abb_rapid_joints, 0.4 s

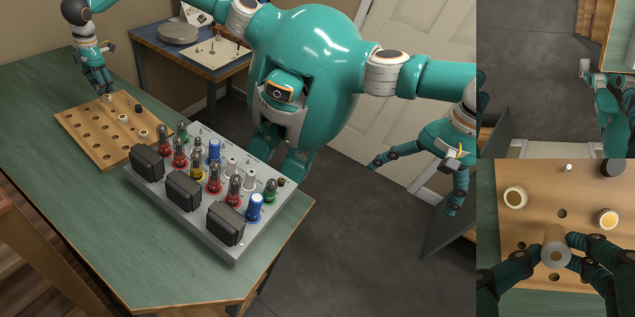R joints 98 94 -93 90 106 -78 -79, 456 -483 113, 0 0 -100, -5 100 0, 17, tips 0 -19 145, 12 17 146, -12 13 146. L joints 101 107 -64 114 -64 104 -56, 342 401 273, 0 0 -100, 0 -100 0, 126, tips 0 75 145, 12 -74 147, -12 -74 147. Torso joints 466. Base. Camera 824 298 650, -59 -35 -73, -61 79 11
T_ROB_R: MoveAbsJ [98.0,94.4,-93.0,90.0,105.6,-78.4,-78.7], vmax, fine, tool0;
T_ROB_R: g_MoveTo 16.6;
T_ROB_R: Set_thumb [0.0,-18.8,144.9];
T_ROB_R: Set_index [11.5,17.0,146.3];
T_ROB_R: Set_middle [-11.5,12.8,145.8];
T_ROB_L: MoveAbsJ [100.7,107.5,-64.0,113.7,-64.3,103.8,-55.9], vmax, fine, tool0;
T_ROB_L: g_MoveTo 126.1;
T_ROB_L: Set_thumb [0.0,75.1,145.4];
T_ROB_L: Set_index [11.5,-74.0,146.6];
T_ROB_L: Set_middle [-11.5,-74.0,146.6];
Set_torso [466.0];
Set_base [0.0,0.0,0.0];

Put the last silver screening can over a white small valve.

T_ROB_R: MoveAbsJ [104.8,92.5,-92.0,102.2,106.1,-82.0,-73.1], vmax, fine, tool0;
T_ROB_R: g_MoveTo 1.3;
T_ROB_R: Set_thumb [0.0,-0.8,137.9];
T_ROB_R: Set_index [11.5,1.1,140.2];
T_ROB_R: Set_middle [-11.5,-0.2,140.8];
Set_base [0.1,0.1,0.0];
